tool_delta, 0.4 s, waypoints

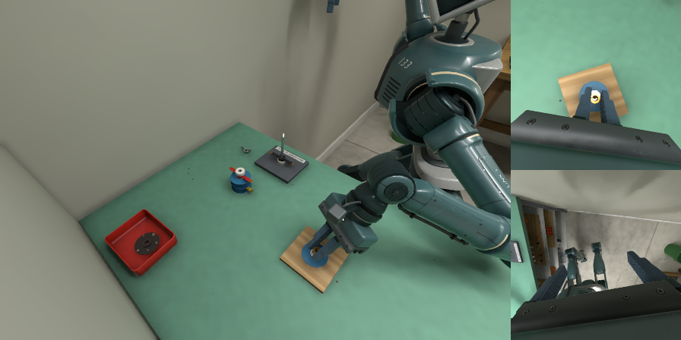R 265 185 1001, 0 100 0, 39 0 92, 110. L 114 487 249, -51 85 -15, -29 0 96, 17. Base. Camera 521, -2 70 71, 100 3 0

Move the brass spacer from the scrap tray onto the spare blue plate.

R500500500 L499499500500500500546 B500500500
